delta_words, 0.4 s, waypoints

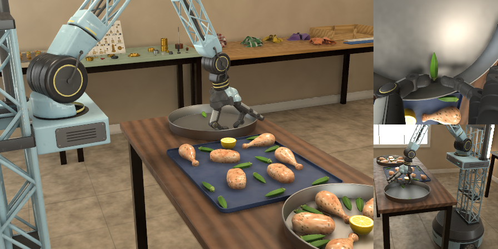R 156 576 1677, 22 97 9, 90 -24 38, 21, tips 0 -24 158, 30 122 159, 0 21 160, -30 122 160. Base. Camera 604, -1 31 95, 100 3 0

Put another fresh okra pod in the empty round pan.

R right 25 up 51 near 51 cw 11 tipleft 1 open 3t500498500i500503497m500502500r500504496 B500500500
